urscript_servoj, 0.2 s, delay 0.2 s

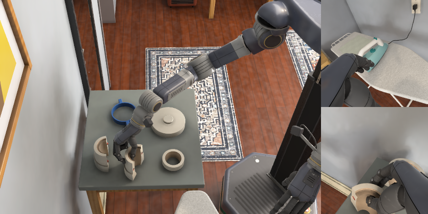R joints 30 55 -53 56 40 -49 45, 721 -218 81, 19 45 -87, 92 -40 0, 12, tips 15 33 124, 23 60 125, 6 61 125, -10 40 62, -21 40 56. L joints 63 74 -54 116 52 -96 66, 497 278 312, 25 -23 -94, -87 -47 -11, 96, tips 15 12 123, 21 -106 124, 4 -106 125, -13 -107 122, -28 -104 102. Torso joints 616. Base. Camera 1091 533 1358, -37 -53 -76, -82 57 0
servoj([0.5316, 0.9639, -0.9173, 0.9688, 0.6929, -0.8589, 0.7771]) # right
rq_move(223) # right
set_thumb([0.015, 0.033, 0.124]) # right
set_index([0.023, 0.060, 0.125]) # right
set_middle([0.006, 0.061, 0.125]) # right
set_ring([-0.010, 0.040, 0.062]) # right
set_little([-0.021, 0.040, 0.056]) # right
servoj([1.1010, 1.2857, -0.9406, 2.0312, 0.9160, -1.6773, 1.1544]) # left
rq_move(0) # left
set_thumb([0.015, 0.012, 0.123]) # left
set_index([0.021, -0.106, 0.124]) # left
set_middle([0.004, -0.106, 0.125]) # left
set_ring([-0.013, -0.107, 0.122]) # left
set_little([-0.028, -0.104, 0.102]) # left
set_torso([0.616])
set_base([0.000, 0.000, 0.0000])

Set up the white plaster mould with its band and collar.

servoj([0.6639, 0.8997, -0.9488, 1.2664, 0.5042, -1.0533, 1.0271]) # right
rq_move(255) # right
set_thumb([0.017, 0.054, 0.117]) # right
set_index([0.022, 0.051, 0.122]) # right
set_middle([0.005, 0.051, 0.121]) # right
set_ring([-0.010, 0.040, 0.058]) # right
set_little([-0.021, 0.040, 0.053]) # right
servoj([1.1034, 1.2834, -0.9416, 2.0342, 0.9151, -1.6767, 1.1543]) # left
set_torso([0.617])
set_base([0.000, 0.000, 0.0001])
